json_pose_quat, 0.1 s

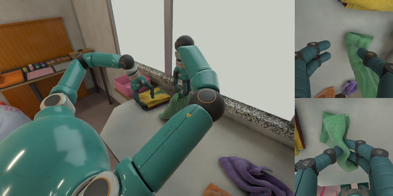R 593 -16 198, 0 3 -100, -13 -99 -3, 2, tips 0 -10 144, 12 8 146, -12 10 145. L 504 136 133, 25 -26 -93, 95 -11 28, 47, tips 0 33 145, 12 -32 147, -12 -31 146. Base. Camera 106 -402 598, 49 67 -56, 77 -63 -8
{"right": {"position": [0.593, -0.016, 0.198], "rotation": [0.013, -0.998, 0.064, 0.001], "gripper": 0.002, "thumb": [0.000, -0.010, 0.144], "index": [0.012, 0.008, 0.146], "middle": [-0.012, 0.010, 0.145]}, "left": {"position": [0.504, 0.136, 0.133], "rotation": [0.182, 0.745, 0.641, 0.009], "gripper": 0.047, "thumb": [0.000, 0.033, 0.145], "index": [0.012, -0.032, 0.147], "middle": [-0.012, -0.031, 0.146]}, "base": [0.000, 0.000, 0.000]}

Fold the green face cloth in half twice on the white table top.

{"right": {"gripper": 0.000, "thumb": [0.000, -0.003, 0.141], "index": [0.012, 0.002, 0.143], "middle": [-0.012, 0.006, 0.144]}, "left": {"thumb": [0.000, 0.032, 0.145], "index": [0.012, -0.031, 0.147]}}
